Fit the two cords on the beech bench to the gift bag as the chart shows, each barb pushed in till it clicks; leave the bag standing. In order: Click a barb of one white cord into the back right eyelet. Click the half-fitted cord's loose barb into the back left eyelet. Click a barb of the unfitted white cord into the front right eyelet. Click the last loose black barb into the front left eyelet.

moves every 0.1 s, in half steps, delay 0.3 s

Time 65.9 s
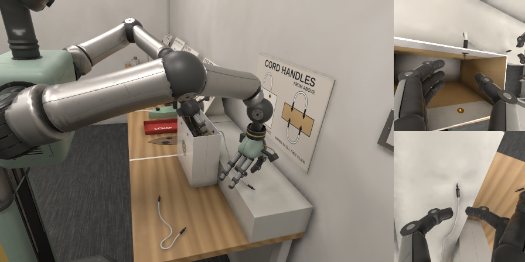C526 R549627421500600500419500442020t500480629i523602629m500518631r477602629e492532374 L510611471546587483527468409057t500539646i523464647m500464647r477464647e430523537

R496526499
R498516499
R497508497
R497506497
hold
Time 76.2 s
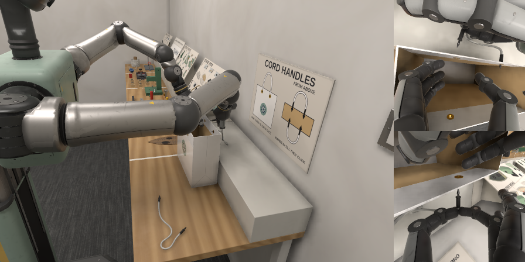C526 R527611504492574567474433570000t500490630i523577645m500505632r477577645e491559392 L506610495547587484532466411057t500539646i523464647m500464647r477464647e413527550

R491492497497488509500e451492572 L506494498494486500500
R488488493498490507500 L508494498492482500500
R483496491497494505500 L508496498492484500500
R479502487e512498484
R478502488i500500499e524496468 L502498499
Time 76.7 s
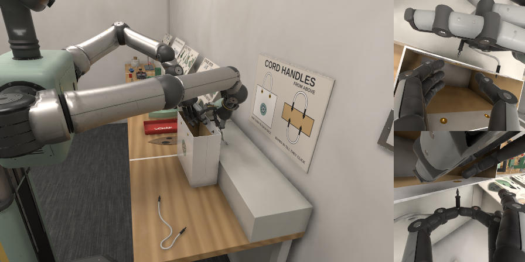C526 R525611505474575561472434569000t500490630i523578645m500505632r477577645e479551414 L508609496549586485544460419057t500539646i523464647m500464647r477464647e414528550

R476498489e525498459 L504498501
R478496490 L504498501t500499499
R483498493t500509494i500501500m500486491r500501499
R484500496501498502500i500503499m500485490r500503499
Rt500510493i500505498r500505498
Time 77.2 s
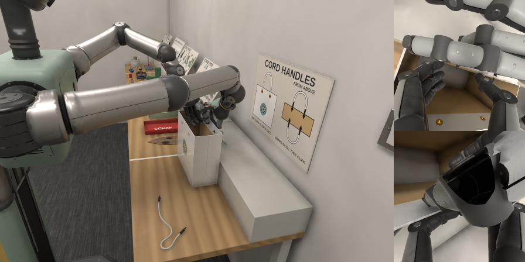C526 R521611504473575561472434569000t500490630i523577645m500505632r477577645e483550408 L510609496550585485548458423056t500538645i523464646m500464647r477464647e415528549

Rt500507495i500506497m500488492r500507497
Rt500505497i500508496m500492495r500508496
R488498495i500510494m500493495r500510494
Ri500509495m500492495r500508495 L507496502
R486498496t500506496i500506496m500491494r500506496 L509496501i500501501
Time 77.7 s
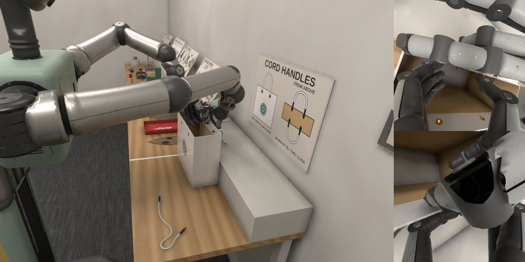C526 R521611503473574561472433569000t500490630i523583643m500506632r477583643e484550406 L509609496549586485548459423056t500538645i523464646m500464647r477464647e415528549

R484498495m500490494 L511496503
R482500495t500507495m500489493 L512496505t500500501
R480500496m500488492 L514498504
R478498496t500508495r500499500 L516498505
R476498497i500499501m500487491
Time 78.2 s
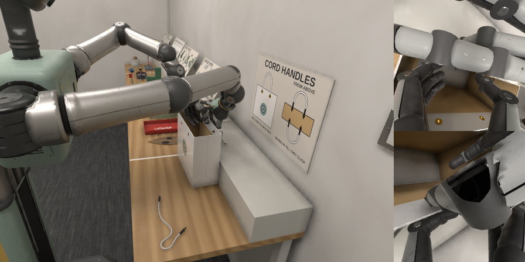C526 R521611503473575561472433569000t500490630i523593637m500506632r477593637e485550405 L510609496549586485548459423056t500537645i523463646m500464647r477464647e415528549

Rt500509494m500486491r500499501
Ri500498501m500486490r500499501 Li500503501
R483500499t500510493i500498501m500485489 L509496503t500502501
R487500500i500498501m500484489r500498501 L505496503
R492500500t500511493m500483488r500498501 L501498502t500502500
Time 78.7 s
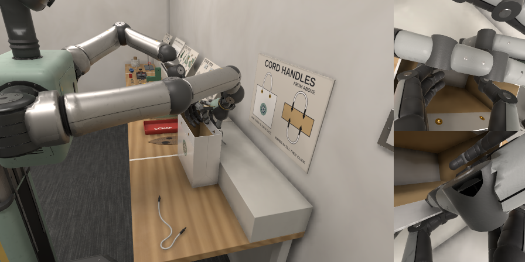C526 R521611503473574561472433569000t500490630i523592638m500505632r477592637e485550404 L510609496549586485548459423055t500537645i523463647m500464647r477464647e415528549

R496498501i500498501r500498501 L496498499503504497500i500503500
R498498499t500512492m500482487 L488498495508514498500
R501498498i500498502r500498501e494500508 L483500493510522499500
Ri500496503r500496503 L481502493512524498500t500499500i500499500
R501498496t500510493i500493504m500484489r500494503 L483502493512522498500
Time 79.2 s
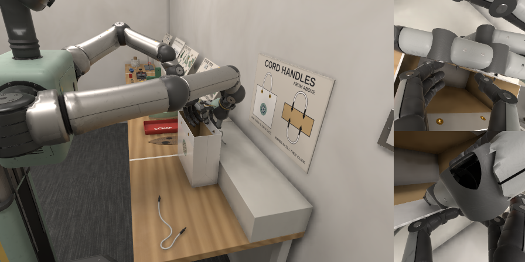C526 R521611504472574560472433569000t500490630i523589639m500505632r477589639e483550407 L509609496550585485546460421056t500538645i523465647m500464647r477464647e415528549

Ri500495503r500493504 L486500496510518499500
Ri500495502r500494503 L491500497506512500500
Ri500496502r500495503
Ri500496502 L499498496500502500500
Ri500497501
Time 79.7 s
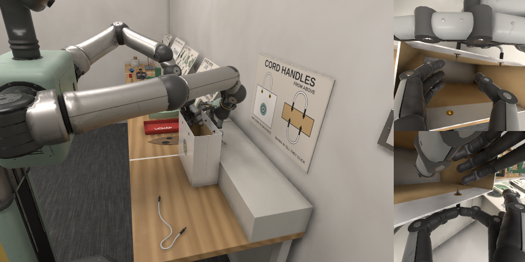C526 R522611504472574560472433569000t500490630i523583643m500505632r477582643e482550408 L505610495548587484530467410056t500538645i523465647m500464647r477464647e413528550

L498498499
Rr500499500
hold
hold
R494498494
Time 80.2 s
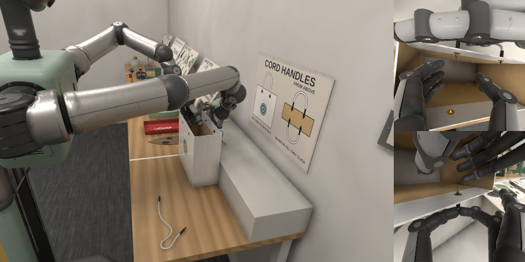C526 R522611504472574561472433569000t500490630i523578645m500505632r477578645e482549408 L505610495547587484528468410056t500538645i523465647m500464647r477464647e413528550

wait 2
Rm500485489
Rt500506495i500505498m500490492r500506497
Rt500498497i500513493m500502496r500514492
Rt500491499i500518490m500511498r500519489
Rt500490500i500514491m500512500r500515490
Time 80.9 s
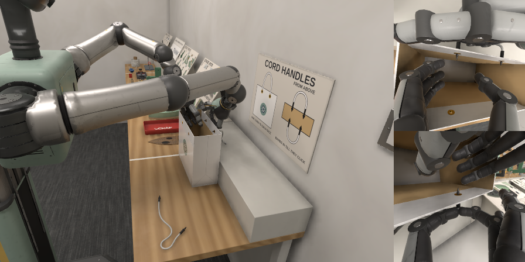C526 R522611504472574561472433569000t500490630i523578645m500506632r477578645e483549408 L505610495547587484528468410056t500538645i523465647m500464647r477464647e413528550

Rt500491501i500513490r500512491
Rt500496500i500505496m500505501r500507494
Ri500503497
Ri500504496
Ri500504497
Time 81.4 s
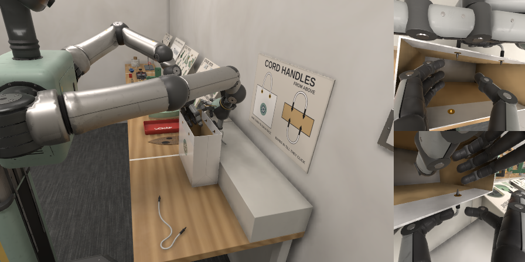C526 R521611504472574561472433569020t500481629i523598633m500518631r477601631e483550408 L505610495547587484528468410056t500538645i523465647m500464647r477464647e413528550

hold
hold
R496498495
R509490487
R523478478e499488502
R530470468501500498500e508482485
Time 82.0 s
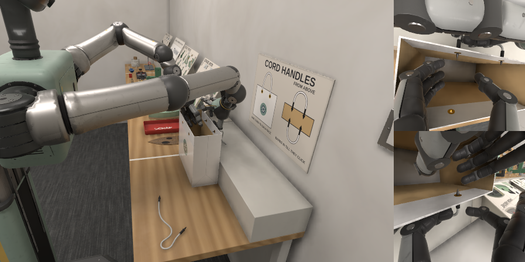C526 R521611504472574561472433569021t500480629i523603629m500518631r477602629e483549408 L505610495547587484528468410056t500538645i523465647m500464647r477464647e413528550

R530472455502498493500e515484474
R530472432502494487500e533476436
R525470411502492480500e548474391
R524468394504490474500e542480372
R524466386503488470500 L496496495
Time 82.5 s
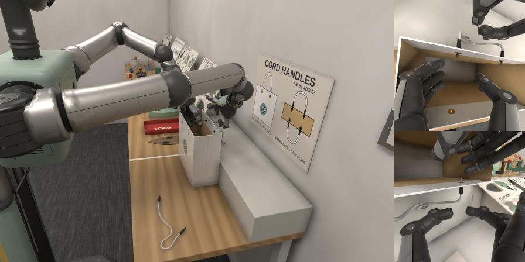C526 R528606498473575561470434569021t500480629i523603629m500518631r477602629e484546404 L505610495547587484528468410056t500538645i523465647m500464647r477464647e413528550

R521470385503486468500 L492486488500506506500
R516474388501486468500 L489474476500514515500
R507482387498484465500 L492474467501520523500
R495492382494484460500 L497484461500522527500e552468457
R477508390490484459500 L500494458498522528500e558474451
